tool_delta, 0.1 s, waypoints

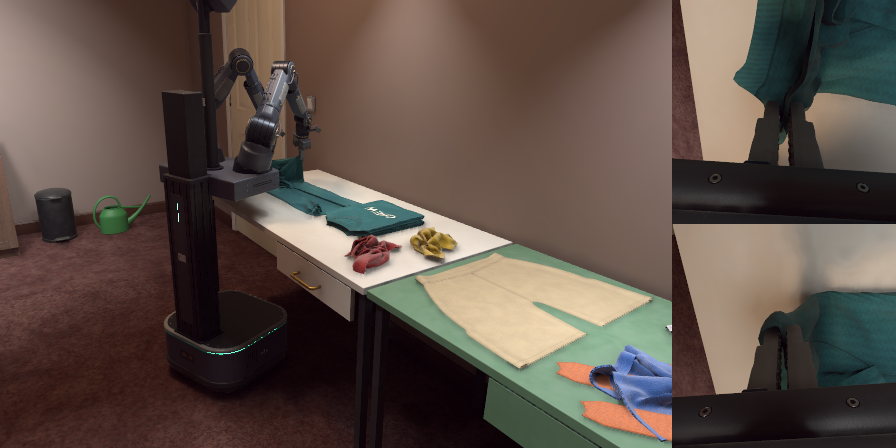R -168 567 2622, -7 93 35, 53 33 -78, 5. L -349 567 2498, -20 94 28, 53 34 -78, 7. Base. Camera 1491, 1 33 94, 100 -2 0

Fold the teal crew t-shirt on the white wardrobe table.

R501503498500500500498 L501502498500500500498 B500500501
